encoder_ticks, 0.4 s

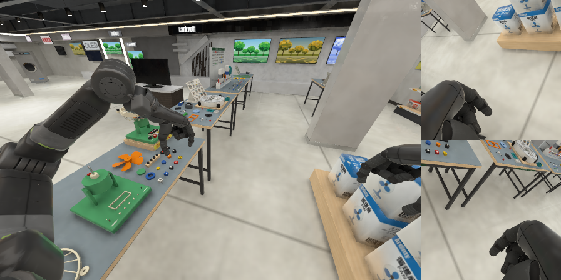R joints -10 121 32 119 121 -54 8, 377 -238 1204, 0 0 -100, 82 57 0, 40, tips 15 9 124, 15 84 126, 6 44 74, -10 40 66, -21 39 60. L joints 90 66 -50 120 97 -90 20, 376 241 1202, 0 0 -100, -82 57 0, 40, tips 15 -9 125, 15 -84 125, 6 -44 74, -10 -40 66, -21 -39 60. Torso joints 333. Base. Head 20 31. Camera 81 31 1447, 79 29 -53, 34 -94 0
1935,3425,2416,3407,3427,1437,2139,40,15,9,124,15,84,126,6,44,74,-10,40,66,-21,39,60,3068,2803,1484,3410,3151,1029,2281,40,15,-9,125,15,-84,125,6,-44,74,-10,-40,66,-21,-39,60,333,0,0,2048,2276,2406

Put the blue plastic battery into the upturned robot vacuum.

1934,3425,2416,3406,3427,1437,2138,40,15,9,124,15,84,126,6,43,74,-10,40,67,-21,39,60,3068,2802,1484,3409,3151,1029,2281,40,15,-9,125,15,-84,126,6,-43,75,-10,-40,66,-21,-39,60,333,56,-1,2048,2275,2406
